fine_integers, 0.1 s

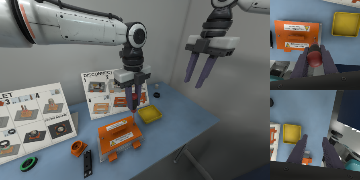R 450 -299 1158, 0 -1 -100, -95 -30 1, 42. L 445 -48 1068, -1 0 -100, 50 -87 0, 29. Base. Camera 157 -12 1344, 82 -12 -57, -14 -99 0
44961,-29927,115798,25313,-18483,23,4161,44492,-4784,106831,30337,8112,-102,2892,0,0,0

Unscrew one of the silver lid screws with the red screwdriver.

45022,-29968,115782,25313,-18483,16,4161,44476,-4780,106780,28167,13805,-25,0,-3,1,-1
